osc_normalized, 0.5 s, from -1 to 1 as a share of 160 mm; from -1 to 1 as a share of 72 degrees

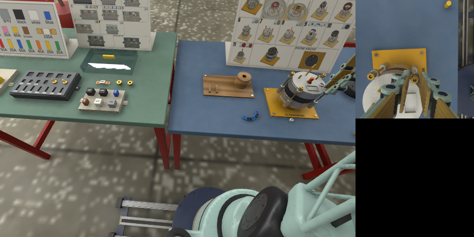R 526 -367 976, 0 0 -100, -98 19 0, 20. Base. Camera 49 215 1443, 53 3 -85, 7 -100 0

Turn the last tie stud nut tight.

[0.000, 0.000, 0.000, 0.000, 0.000, 0.209, 1.00, 0.000, 0.000, 0.000]
